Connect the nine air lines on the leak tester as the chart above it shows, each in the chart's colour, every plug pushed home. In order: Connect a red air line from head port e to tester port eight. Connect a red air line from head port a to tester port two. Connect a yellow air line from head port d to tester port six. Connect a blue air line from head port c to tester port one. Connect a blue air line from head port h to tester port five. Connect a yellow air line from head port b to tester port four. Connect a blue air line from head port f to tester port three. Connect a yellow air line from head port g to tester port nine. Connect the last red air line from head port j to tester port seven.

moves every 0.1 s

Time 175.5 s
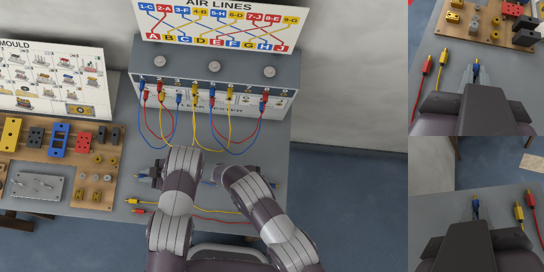C573 R551862320572569499498501400015e525759296 L444862328429569510514500599015e484753312

R496465501500484500500 L500462504500516500500
R493470502500483499500 L500466505501518500500
R491474502500482499500 L502468505501519500500
R490476503500482500500 L504470504500519500500
R490477502500482500500 L506469503500519500500
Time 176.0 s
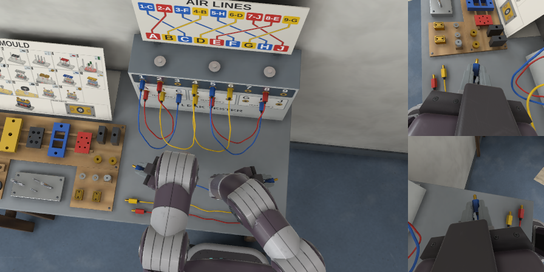C573 R547847321569569521529501404015e523743288 L445845331436570533545499589015e481736304

R488478502500482500500 L507469503501519500500
R486478502500482500500 L508469503501519500500
R485478502500482500500 L509471502501519500500
R485479503500482500500 L510471502500518500500
R483480503501482500500 L511472501500518499500
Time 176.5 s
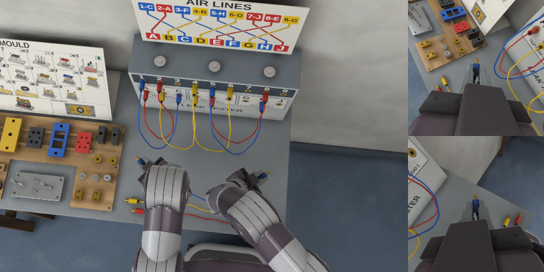C573 R540836323558569543558501419015e522731280 L449830332451570553572498569015e477721293

R482481503501482500500 L513472501501519499500
R481481503500482500500 L514474501501519499500
R480482504500482500500 L514475501500519500500
R479483506500482500500 L515476503500519500500
R479484507500482500500 L516478504501519499500
